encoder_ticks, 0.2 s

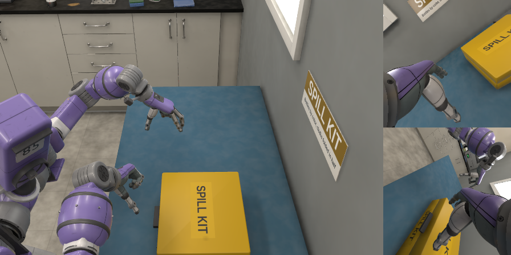R joints 148 38 -77 126 90 -63 -4, 440 25 1000, 51 0 -86, -1 100 0, 72, tips 15 -13 123, 16 105 123, 6 43 75, -10 40 66. L joints 139 76 -67 112 -96 91 -145, 501 335 1002, 0 0 -100, -100 0 0, 96, tips 15 12 123, 24 -106 124, 7 -106 126, -10 -40 66. Torso joints 245. Base. Camera 595 -724 1838, 0 78 -62, 100 -1 0
3730,2477,1171,3483,3069,1330,2006,72,15,-13,123,16,105,123,6,43,75,-10,40,66,3630,2914,1285,3322,956,3082,394,96,15,12,123,24,-106,124,7,-106,126,-10,-40,66,245,0,0,2048

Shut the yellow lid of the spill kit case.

3730,2477,1174,3476,3081,1328,2001,72,15,-12,123,16,105,123,6,43,74,-10,40,66,3630,2914,1285,3322,956,3082,394,96,15,12,124,23,-106,125,6,-107,126,-10,-40,66,245,0,0,2048
